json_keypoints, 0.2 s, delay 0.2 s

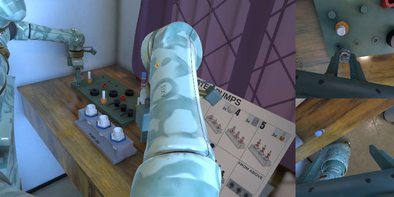R 441 -233 283, 0 0 -100, 0 -100 0, 110. L 417 608 52, 0 0 -100, -5 -100 0, 23. Base. Camera 259 -546 614, 37 78 -50, 92 -39 8
{"right": {"points": [441.3, -233.4, 403.2, 441.2, -168.4, 283.2, 441.2, -298.4, 283.2]}, "left": {"points": [416.2, 608.6, 172.1, 415.6, 586.9, 52.2, 417.7, 629.6, 52.1]}, "base": [0.0, 0.0, 0.000]}

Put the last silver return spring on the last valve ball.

{"right": {"points": [441.5, -233.3, 403.1, 441.4, -168.3, 283.1, 441.4, -298.3, 283.1]}, "left": {"points": [416.6, 605.9, 187.9, 416.7, 595.6, 67.9, 417.7, 615.6, 67.9]}, "base": [0.0, -0.2, 0.000]}
